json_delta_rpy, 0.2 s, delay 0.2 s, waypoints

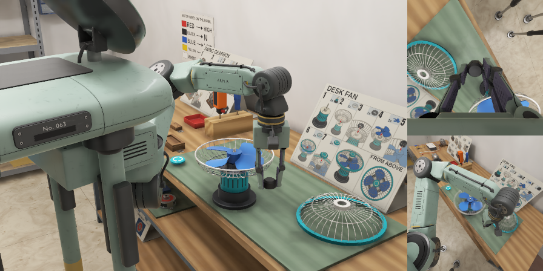R 524 -137 172, 0 -1 -100, -72 69 -1, 32. Base. Camera -253 -829 704, 59 72 -37, 77 -64 -2

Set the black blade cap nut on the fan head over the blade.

{"arm": {"position": {"x": 27.2, "y": 83.9, "z": 29.8}, "rotation": {"roll": 0.7, "pitch": 0.3, "yaw": 32.0}, "grip": 0.17}, "base": {"forward": 0.1, "left": -0.4, "turn_left": 0.0}}
